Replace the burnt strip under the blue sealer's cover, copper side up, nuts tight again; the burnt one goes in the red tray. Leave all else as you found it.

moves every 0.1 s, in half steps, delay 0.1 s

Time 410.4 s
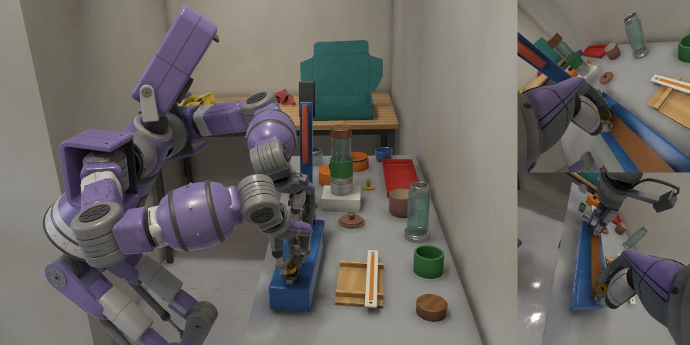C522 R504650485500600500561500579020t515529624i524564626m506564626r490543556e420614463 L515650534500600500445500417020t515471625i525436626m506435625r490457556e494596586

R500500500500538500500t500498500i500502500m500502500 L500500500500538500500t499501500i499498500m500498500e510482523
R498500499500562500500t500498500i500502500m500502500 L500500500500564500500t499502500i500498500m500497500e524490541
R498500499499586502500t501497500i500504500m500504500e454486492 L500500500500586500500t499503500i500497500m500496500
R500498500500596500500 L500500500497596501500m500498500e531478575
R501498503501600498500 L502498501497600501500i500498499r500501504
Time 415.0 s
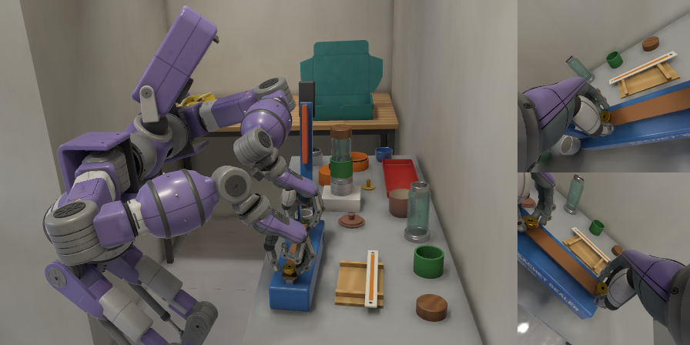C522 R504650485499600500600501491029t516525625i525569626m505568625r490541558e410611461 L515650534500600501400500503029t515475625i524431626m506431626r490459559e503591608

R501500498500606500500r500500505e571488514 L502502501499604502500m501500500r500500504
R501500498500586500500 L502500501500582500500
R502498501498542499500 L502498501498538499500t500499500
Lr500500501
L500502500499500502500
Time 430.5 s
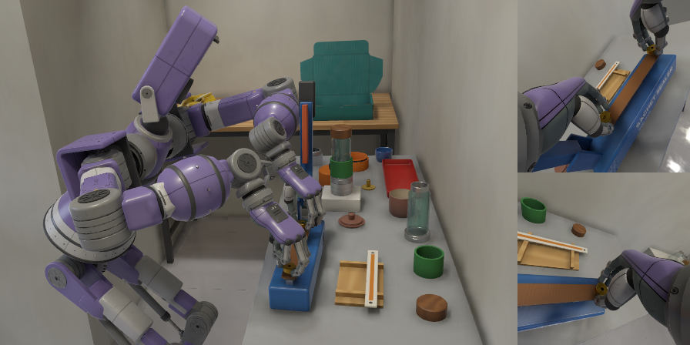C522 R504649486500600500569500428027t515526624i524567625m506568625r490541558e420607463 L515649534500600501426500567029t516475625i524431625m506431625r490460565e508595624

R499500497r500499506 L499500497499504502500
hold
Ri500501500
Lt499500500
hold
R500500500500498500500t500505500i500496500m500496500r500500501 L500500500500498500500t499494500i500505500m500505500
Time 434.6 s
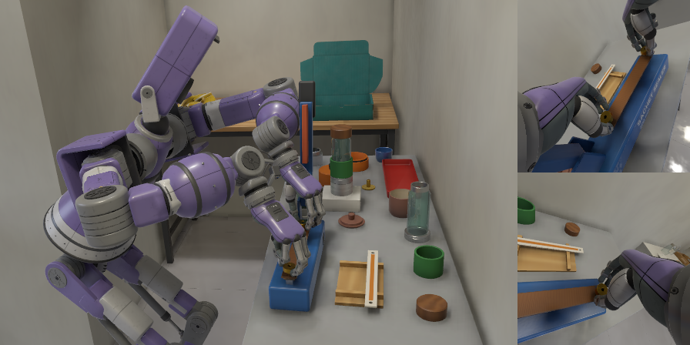C522 R504649485501600500565499424027t516526624i524568625m506568625r490540561e423606464 L515649534501600500430501571028t515475625i524431625m506432625r490460566e508595627

Rt499500500
hold
hold
L500502500
hold
hold
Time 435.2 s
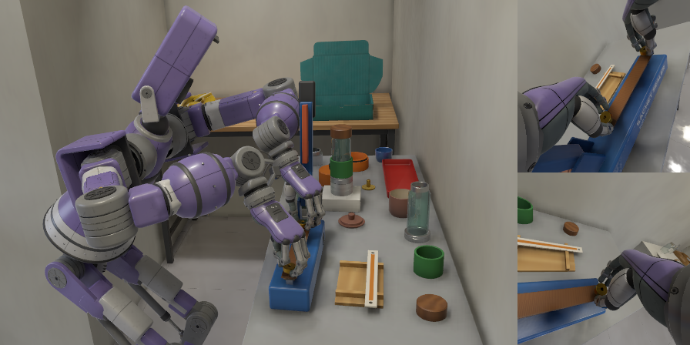C522 R504649485500600500565500424028t515526624i524568625m506568625r490540563e423606464 L515649534500600500429500571029t515475625i524431625m506432625r490460566e508596627

R500500500500498500500t500501500m501499500r500500503 L502500501500498500500t500498500i500501500m500501500
R500500500500494500500t500505500i500497500m501495500 L502500501500496500500t500494500i500505500m500505500
R500500500500490500500 L500500500500492500500
R500500500500486500500t501500500i500497500m500495500 L500500500500486500500t500499500i500505500m500505500
R501500498500478500500t500499500i500497501m500495500 L500500500500476500500i500505500m500505500
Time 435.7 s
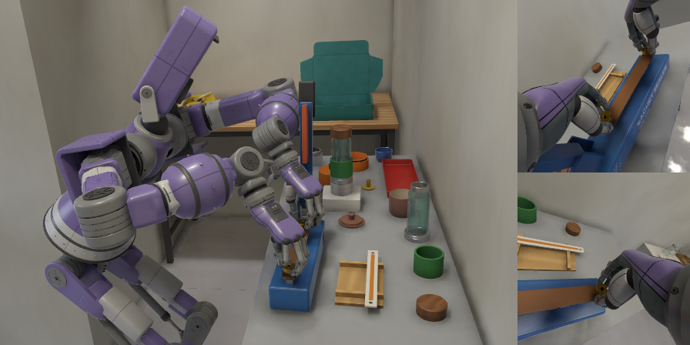C522 R504649485500600500568500427023t515527625i524566625m507564625r490540566e422606464 L515649534500600500427500569023t515473625i524435625m506435625r490460566e508595626

R500500500502464501500i500496501m499500500e471500492 L501500498500464500500i500501500m500505500
R500500500502436501500i500495500m500501500 L500500500502436501500t501492498i500501499m500501499
R499500502500410500500t500503499i500498499m500498499 L498500499502410501500t502486497i499503499m500502498r500500497e482484421
R498502499500400500500t500508498i499496498m500494498r500500499 L498500499500400500500t502482495i499506498m500504497
R498500499501400498500t501513497i499493498m500492498r500500497e469506495 L501500498501400498500i499507498m500507497r500500497e472492411
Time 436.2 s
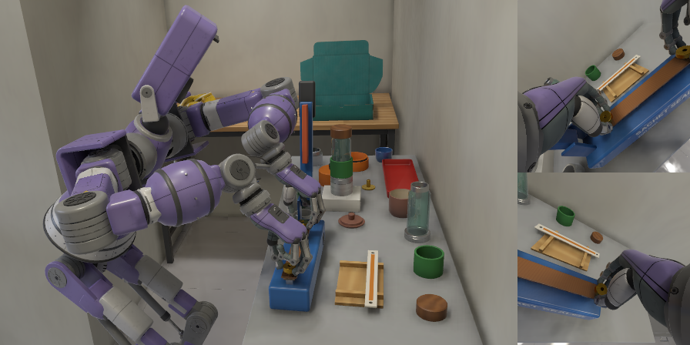C522 R504649485499600500594501466023t515526625i524564626m506564626r490540566e413608462 L515649534499600500404499527021t514472625i524437625m506437625r490460566e506593615

R500500500503404499500t501514496i499490497m500491497 L501500498501404498500t504484496r500500497
R500500500502404501500r500500497 L501498498501404498500r500500497e464500416
R499500502500402500500t500513497i498490497r500500497 L501498498500402500500r500500497
R499500502500398500500 L501500498500398500500r500500497e463520427
R499500502503422499500r500500497 L501500498500422500500
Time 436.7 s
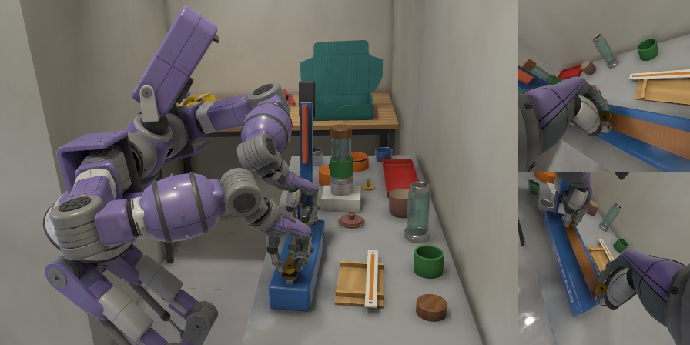C522 R504649485500600499584501554019t516529624i525564626m507562626r490540562e413610461 L515649534500600500420500440019t513471624i524437625m506437625r490460561e498593593

R497498501503464499500 L501498498501466498500r500499497e483502476
Ri499491497r500501497 L500498500500492500500
hold
R500500500500500500500 Lt504485496r499499499
Rt501513496r500501498 L501498498500500500500t504487496i499506498m500506497
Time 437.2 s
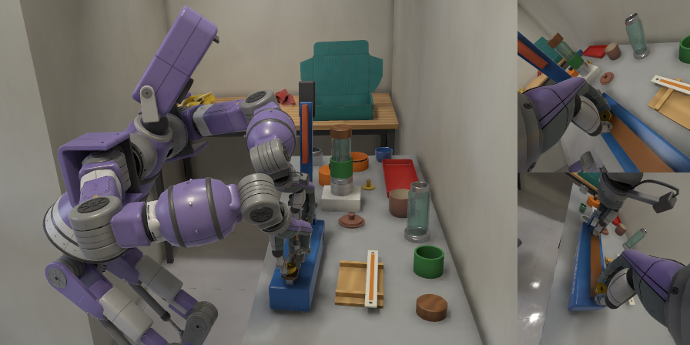C522 R504649485501600500560499580019t515529624i524563626m507562626r490541558e420611463 L515649534500600500446500416019t514471625i524437625m506437625r490459557e494595586

Lr500499499
Lr500499499
Lt504487497
R500500500
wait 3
R498500499500504500500t501509498i499495499m499495498r500501500 L501500498500504500500t503491498i499504499m500504499
R497500501499510502500t500502500i500499500m500499500r500501500 L501500498500510500500t501498500i500501500m500501500
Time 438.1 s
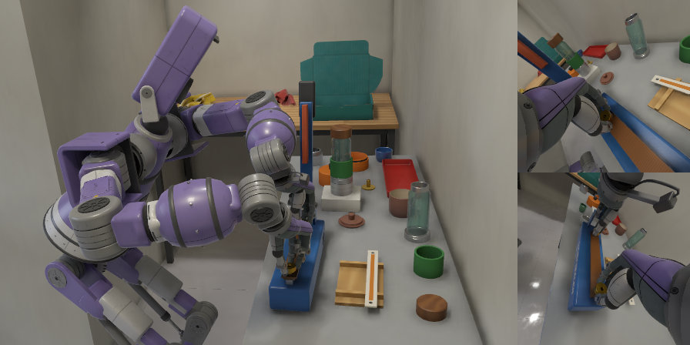C522 R505649485501600500560499580019t515528624i525563625m507562626r490542556e420611463 L515649534500600500446500416020t514471624i524437625m506437625r490457555e494595586

R497498501499524502500t500499500i500501500m500501500r500499500 L501498498500524500500t500501500i500499500m500499500
R498500499501542503500t501499500i500501500m501501500r500499500 L501500498500542500500t500501500i500499500m500499500
R498500499500566500500t501498500i500502500m500502500 L500500500499566502500t500502500i500498500m500498500e527492548
R499500497500586500500t501498500i500503500 L500500500499586502500t500502500i500497500m500498500
R500500500500594500500t500497500i500503500m500502499 L500500500500594500500t500503500m500498500e529478574
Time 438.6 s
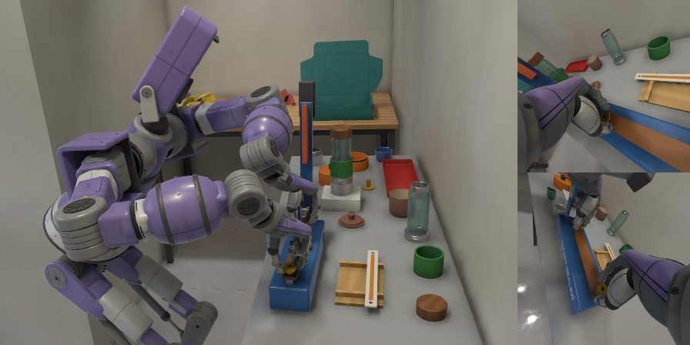C522 R504649485499600500587501549025t515526624i525566626m507565627r490542556e414610462 L515649534500600500417500445024t514473625i524435625m506434626r490457555e497593592

R499500502500594500500t500499500 L500500500500594500500
R499500502500598500500 L500500500499596502500t500501500i500499500r500502504
R502498501500602500500e530486502 L502500501499600502500r500503506
R504498500498604499500m500501500r500500501 L501500503499602502500t501499500r500502508
R503498499498608499500i499500500m500502500r500499505e572482517 L499500502499606502500i499499500
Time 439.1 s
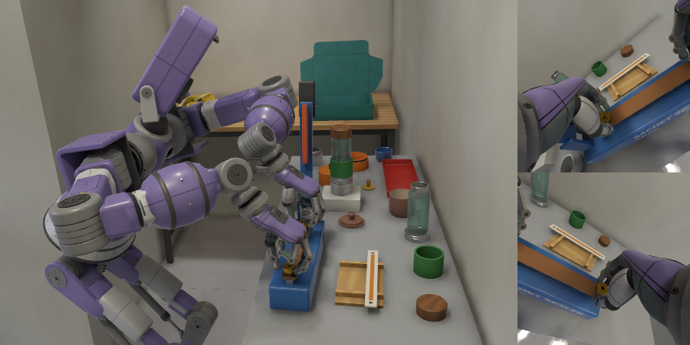C522 R504649485499600501592501462028t515525624i525568626m507567626r490542556e412608461 L515649534500600501406500533029t514476625i524432625m506432626r490460560e505591614

R500500500498580499500r500498506 L502500501498578499500r500500504
R500500500498538499500r500498506 L503500499498536499500
Rm499500500r500500505 Lr500500502
Rr500500504
Rt500501500i500498500m500499500 Lt500498500m500501500
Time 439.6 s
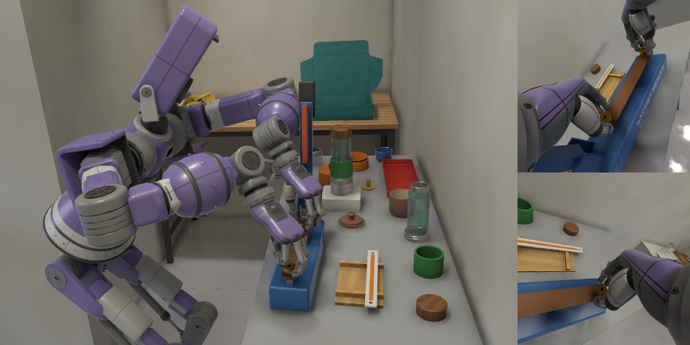C522 R504649485501600500565500424029t515525624i524568626m506569626r490540564e423605464 L515649534501600500430500571028t515475625i523431625m506432626r490460566e508595627

Rt500505500i500493500m500494500 L502500501499498502500t500494500i500505500m500506500
R500500500502496501500r500500501 L500500500499496502500t500494500
R501500498502492501500t500505500i500493500m500494500 L500500500500492500500t500499500i500505500m500506500
R501500498500490500500t500501499i499497499m500499499 L500500500500488500500t500500499i500505500m500501499
R500500500500482500500t500507498i499495498m500497498r500500499 L500500500500480500500i500505500
